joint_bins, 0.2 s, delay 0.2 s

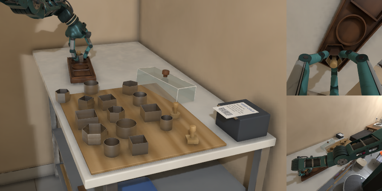R joints -11 55 30 -40 -67 -104, 683 53 49, 6 0 -100, -60 80 -4, 35, tips 0 -26 152, 22 13 152, -22 13 153. Torso joints 667. Camera -629 -808 541, 85 35 -40, 39 -92 2

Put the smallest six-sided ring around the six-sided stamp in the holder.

128 122 152 132 115 116 71 128 126 128 129 128 128 127 128 128 128
